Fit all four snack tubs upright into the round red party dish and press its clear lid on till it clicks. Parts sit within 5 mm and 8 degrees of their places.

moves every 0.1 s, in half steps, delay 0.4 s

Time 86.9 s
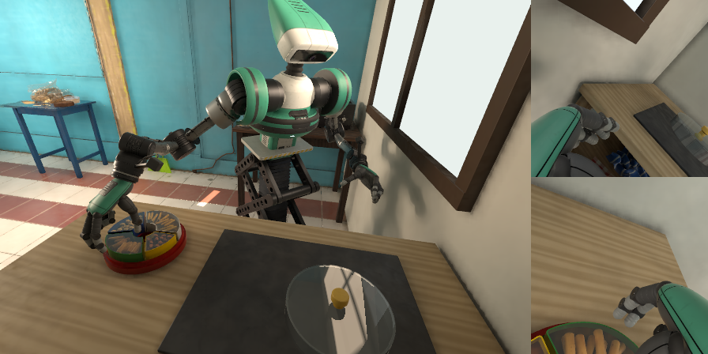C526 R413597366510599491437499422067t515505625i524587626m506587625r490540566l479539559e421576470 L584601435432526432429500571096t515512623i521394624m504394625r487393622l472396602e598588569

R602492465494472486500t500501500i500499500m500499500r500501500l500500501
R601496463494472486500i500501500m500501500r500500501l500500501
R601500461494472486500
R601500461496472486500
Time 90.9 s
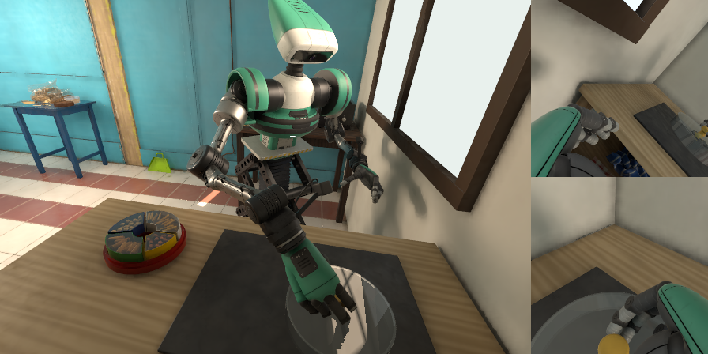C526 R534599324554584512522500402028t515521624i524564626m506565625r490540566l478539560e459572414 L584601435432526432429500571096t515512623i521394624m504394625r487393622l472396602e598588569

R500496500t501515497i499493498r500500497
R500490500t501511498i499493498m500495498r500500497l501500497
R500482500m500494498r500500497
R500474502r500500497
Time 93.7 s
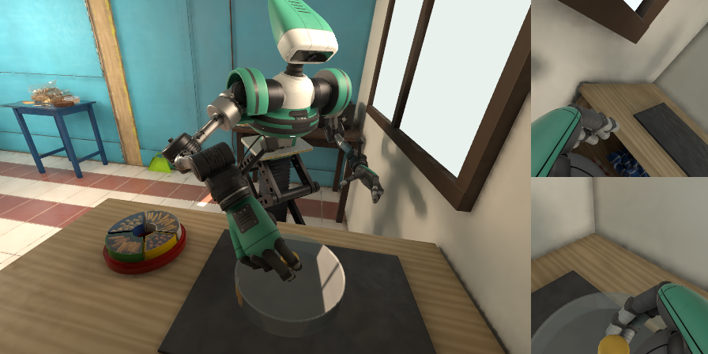C526 R507580330554584511521500402025t515524624i524562625m507564625r490542556l478542551e441565420 L584601435432526432429500571096t515512623i521394624m504394625r487393622l472396602e598588569

R401498541
R401500545502498502500
R401500547
R403500551
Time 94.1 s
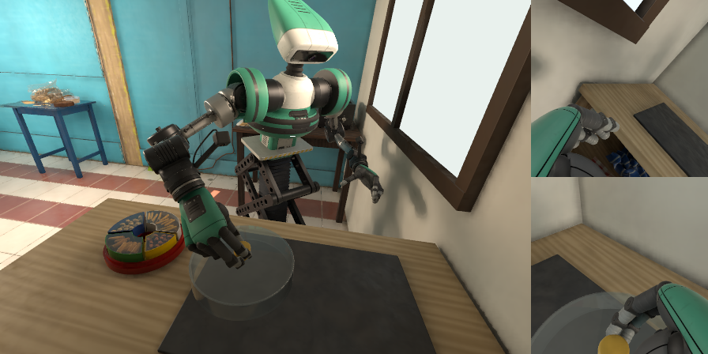C526 R485580337553584511521500402025t515524624i524562625m507564625r490542556l478542551e427561430 L584601435432526432429500571096t515512623i521394624m504394625r487393622l472396602e598588569

R405500555
R405500557
R407500559502498502500
R407502561
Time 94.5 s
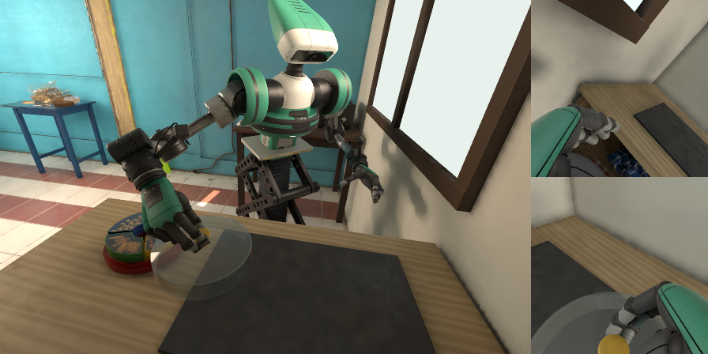C526 R464580346553584512521500402025t515524624i524562625m507564625r490542556l478542551e422566442 L584601435432526432429500571096t515512623i521394624m504394625r487393622l472396602e598588569

R409502563
R411504563
R415506561
R423508557e492500532
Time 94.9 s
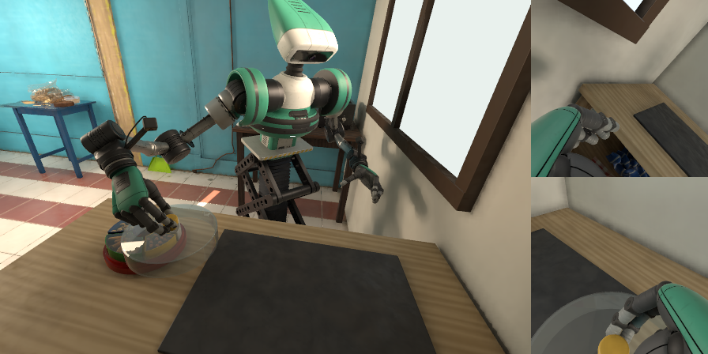C526 R444580359552585512521501402025t515524624i524562625m507564625r490542556l478542551e422572451 L584601435432526432429500571096t515512623i521394624m504394625r487393622l472396602e598588569

R443512543e494498526
R462514529
R482510514
hold
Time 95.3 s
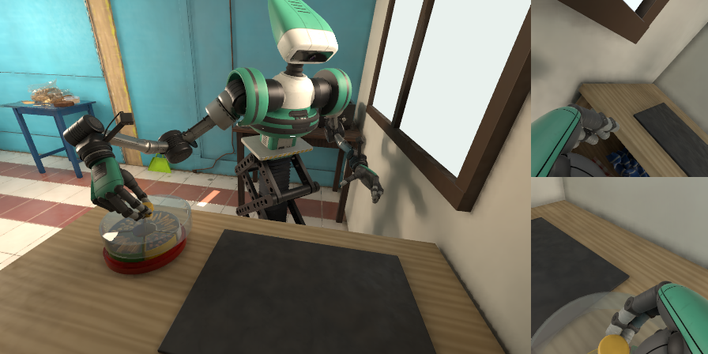C526 R427581372552585512521501402025t515524624i524562625m507564625r490542556l478542551e421575459 L584601435432526432429500571096t515512623i521394624m504394625r487393622l472396602e598588569

hold
hold
hold
R502512500
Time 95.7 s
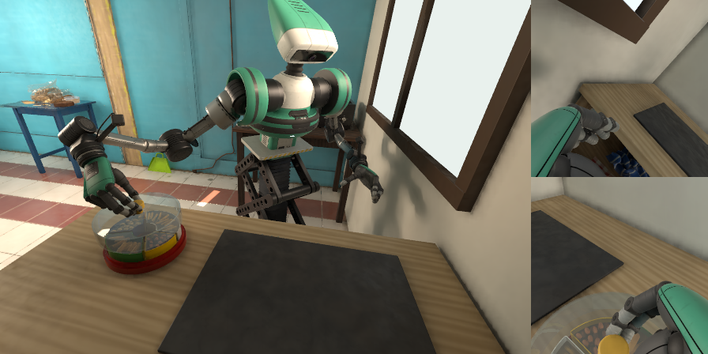C526 R420584377552585513521501402025t515524624i524562625m507564625r490542556l478542551e421575463 L584601435432526432429500571096t515512623i521394624m504394625r487393622l472396602e598588569

R502528500498500500500
R504536502
R504536502498500502500
R504528500
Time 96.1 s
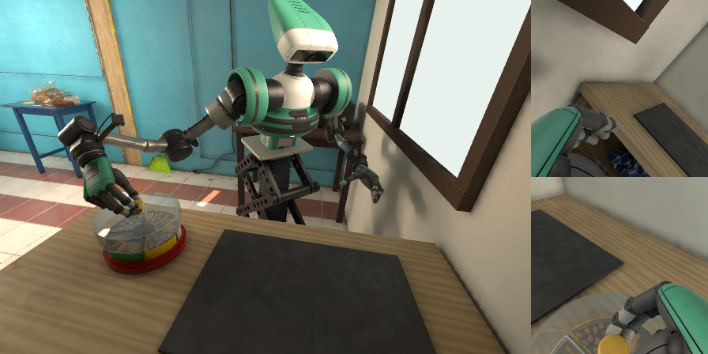C526 R420584377552585513522502402025t515524624i524562625m507564625r490542556l478542551e421575463 L584601435432526432429500571096t515512623i521394624m504394625r487393622l472396602e598588569

R502522500
R500520500t503517496m499491496r500501500
R500518500
R500516502
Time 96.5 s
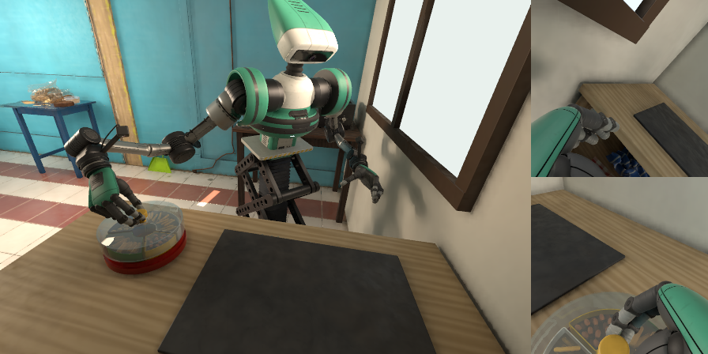C526 R420591377551585512522501402025t515524624i524562625m507564625r490542556l478542551e422577465 L584601435432526432429500571096t515512623i521394624m504394625r487393622l472396602e598588569

R500516502
R500518500
R500524500t501517496i499493498m500493498
R500528500
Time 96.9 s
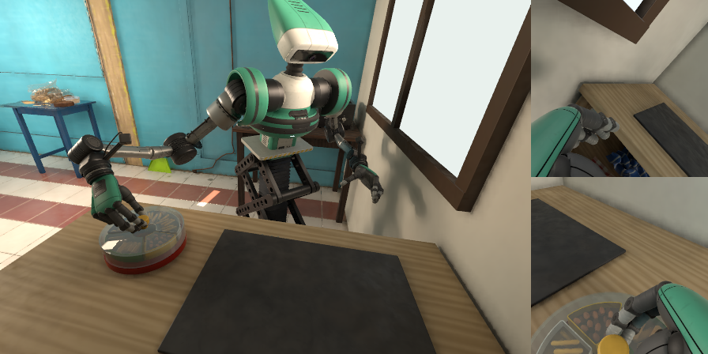C526 R421596377551585512522501402024t516523624i524562625m506563624r490543556l478542551e423579466 L584601435432526432429500571096t515512623i521394624m504394625r487393622l472396602e598588569

R500530500
R502528500502500500500
hold
hold
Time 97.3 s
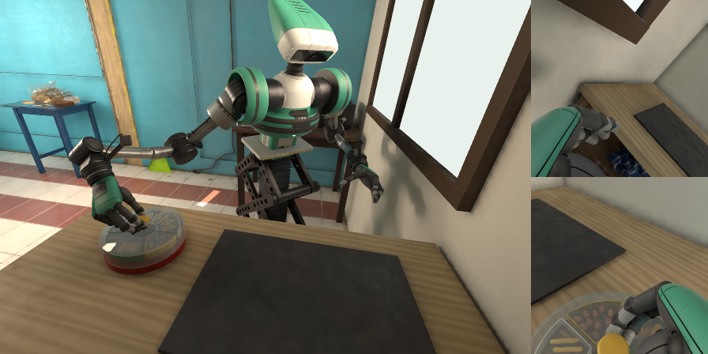C526 R420597377551585511522500402024t518523624i524562625m506562624r490543556l478542551e424579466 L584601435432525432429500571096t515512623i521394624m504394625r487393622l472396602e598588569

R502526500
R502528500
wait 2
R500518500
R500508500
R500500500
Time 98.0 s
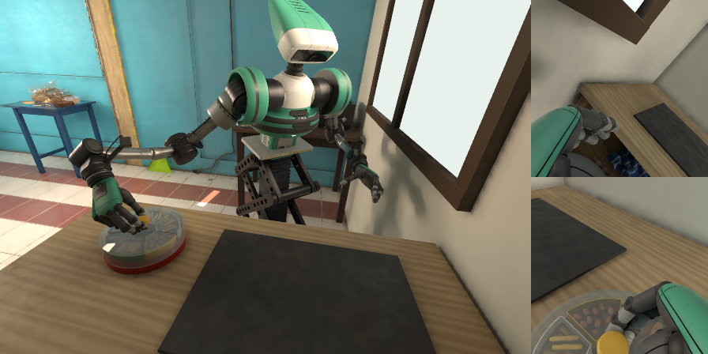C526 R420597377551585511522499403023t519524624i524563625m506560623r490543556l478542551e424579466 L584601435432525432429500571096t515512623i521394624m504394625r487393622l472396602e598588569

R500496500
R500496500
R500496500
hold
hold
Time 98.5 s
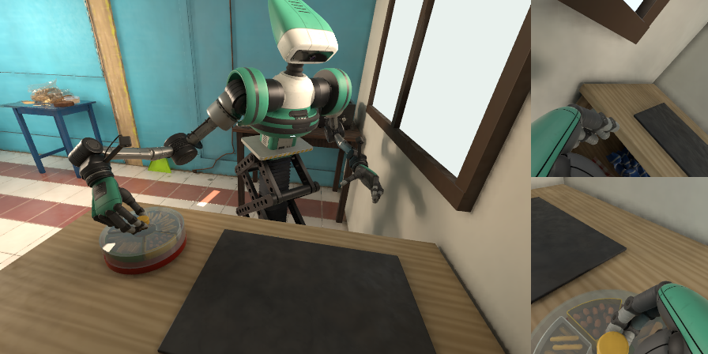C526 R420597377551585512522501402023t518524624i524563625m506561624r490543556l478542551e424579466 L584601435432526432429500571096t515512623i521394624m504394625r487393622l472396602e598588569

R500498500
R500502500t500512497i499493498m500496498
Rt500504499i499498499m500499499
Rt500499500i500501500m500501500
Rt500499500i500501500m500501500
Rt500498500i500502500m500502500
Rt500498500i500502500m500503500
Rt499494500i500507500m500509500r500499501l500499501
Rt498492500i500511500m500516501r500497503
Rt498495500m500517501r500498506l500499504
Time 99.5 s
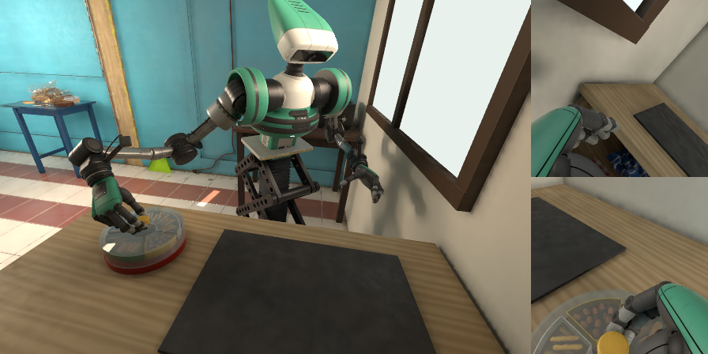C526 R420597377551585512522501402027t518522624i524565626m506562624r490543556l478542551e424579466 L584601435432526432429500571096t515512623i521394624m504394625r487393622l472396602e598588569

Rt498499500i499505500m500515501r500499504l500499504
Rr500500503l501499506
Rr500500502
R500500498t499498500i500503499m500507500l501499504
R494488498t499492500i500509500m500512500r500500502l500500502
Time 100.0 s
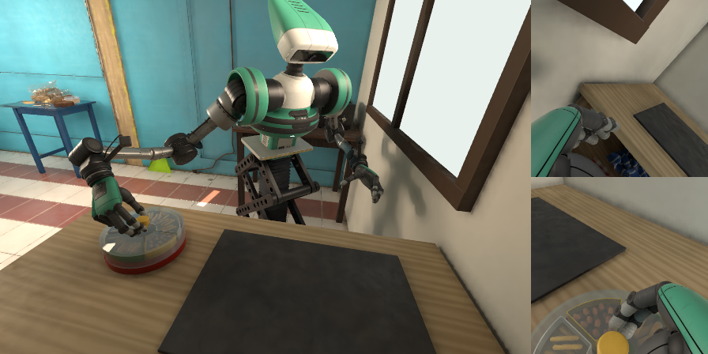C526 R420597378551585512522501402045t517515624i524575626m506575624r490540559l478540552e424579466 L584601435432526432429500571096t515512623i521394624m504394625r487393622l472396602e598588569

R486472496t499490500i500510500m500514500r500500502
R476452494m500503500r500500502
R466438492t500496500m500496501r500500502
R456430491m500493501
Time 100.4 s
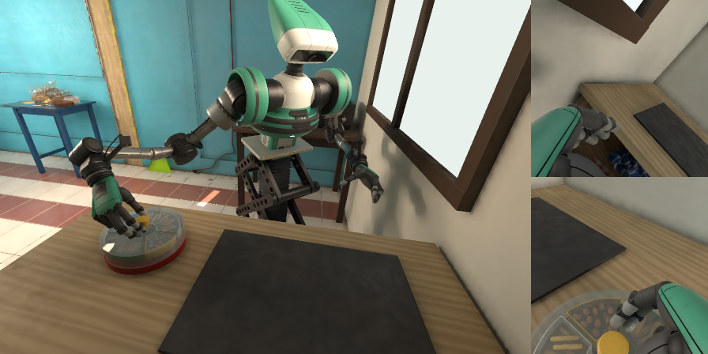C526 R420597378551585512522500402049t516516624i524577625m506583625r490540563l479539558e424579466 L584601435432526432429500571096t515512623i521394624m504394625r487393622l472396602e598588569

R452426489
R454430489m500498500
R460440491
R468456492
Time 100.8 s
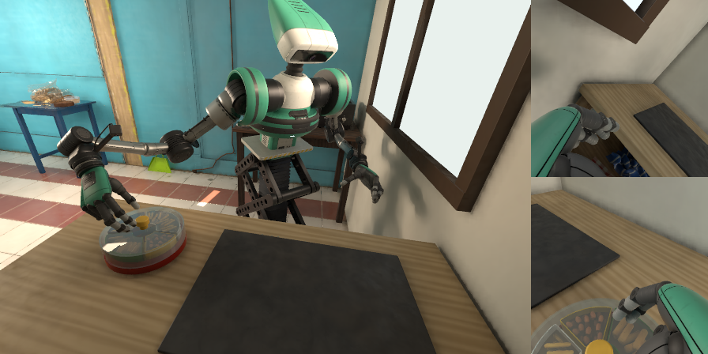C526 R415588376551585512522500402068t515506624i524587626m506592625r490540565l479539559e421575462 L584601435432526432429500571096t515512623i521394624m504394625r487393622l472396602e598588569

R480470494
R490484498
hold
hold
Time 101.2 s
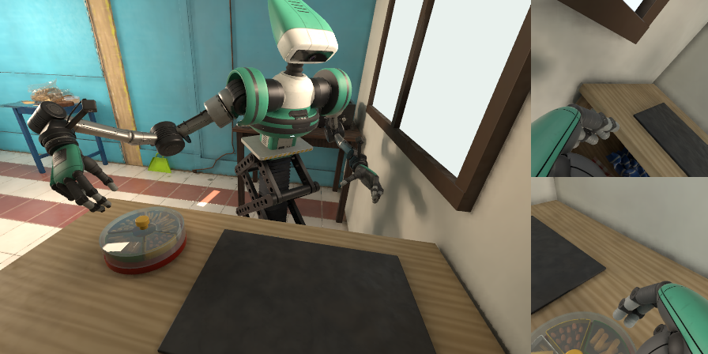C526 R406574374551585512522500402066t515506624i524587625m506587626r490540566l479539559e416565455 L584601435432526432429500571096t515512623i521394624m504394625r487393622l472396602e598588569

R500500500
hold
hold
hold
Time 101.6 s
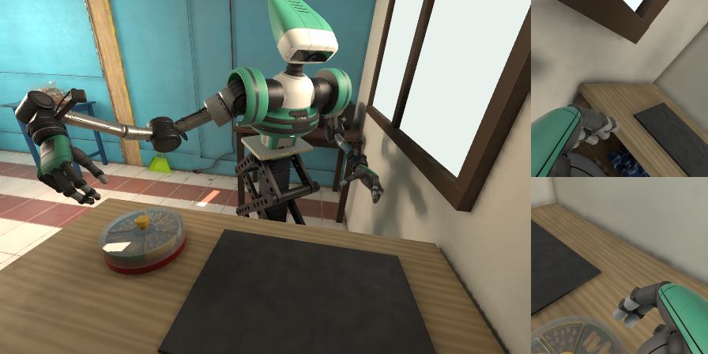C526 R403570374551585512522500402066t515506624i524587625m506587625r490540566l479539559e416562453 L584601435432526432429500571096t515512623i521394624m504394625r487393622l472396602e598588569

hold
hold
hold
hold
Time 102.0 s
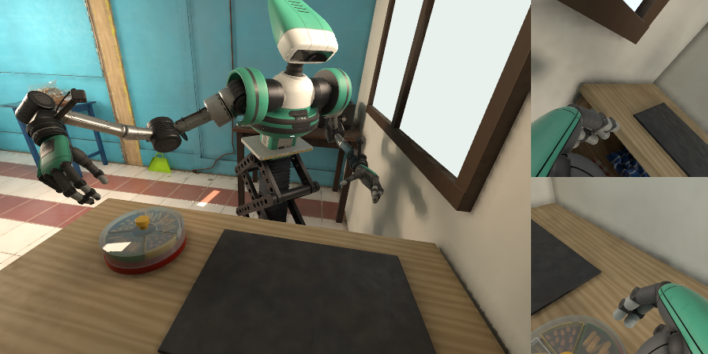C526 R403570373551585512522500402066t515506624i524587625m506587625r490540566l479539559e416562453 L584601435432526432429500571096t515512623i521394624m504394625r487393622l472396602e598588569

hold
hold
hold
hold
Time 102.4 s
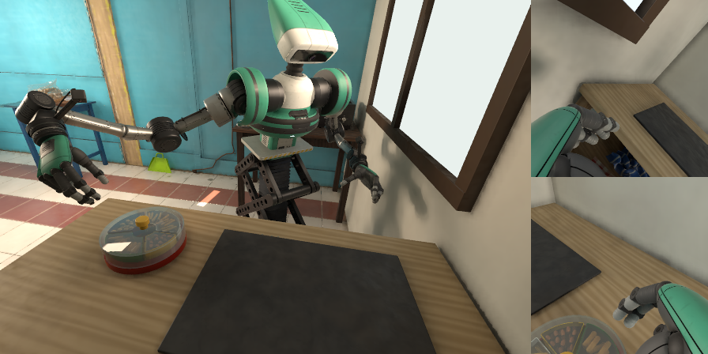C526 R403570373551585512522500402066t515506624i524587625m506587625r490540566l479539559e416562453 L584601435432526432429500571096t515512623i521394624m504394625r487393622l472396602e598588569

done
